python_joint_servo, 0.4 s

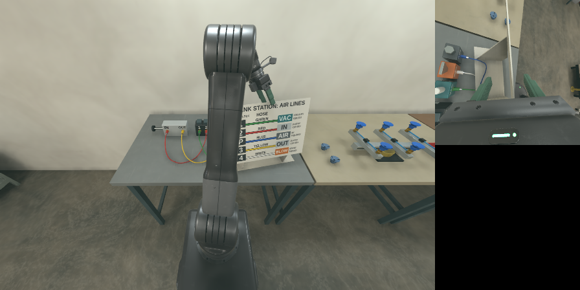R joints 7 34 66 -33 93 67, 547 -239 369, -25 -52 -82, -89 -20 40, 70. Torso joints 523. Base. Head 0 45. Camera -86 -1 708, 71 0 -71, 0 -100 0
arm.servo_j([0.124, 0.598, 1.143, -0.579, 1.617, 1.166])
arm.gripper.move(0.070)
torso.move(0.523)
base.move(0.000, 0.000, 0.000)
head.move(0.001, 0.782)

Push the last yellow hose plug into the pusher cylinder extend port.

arm.servo_j([-0.026, 0.506, 1.125, -0.467, 1.638, 1.098])
